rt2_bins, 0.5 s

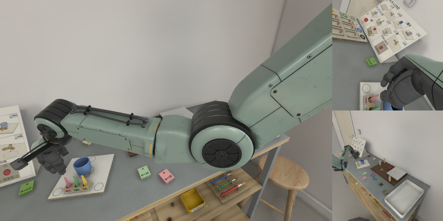R 551 565 119, 8 1 -100, 81 59 7, 7, tips 20 43 149, 31 70 150, 8 69 150, -13 48 79. Base. Camera 77 376 500, 81 -36 -46, -43 -90 -5

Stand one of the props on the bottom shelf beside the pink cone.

0 159 92 131 127 130 117 183 128 117 128 128 139 128 128 140 128 128 128 128 128 128 128
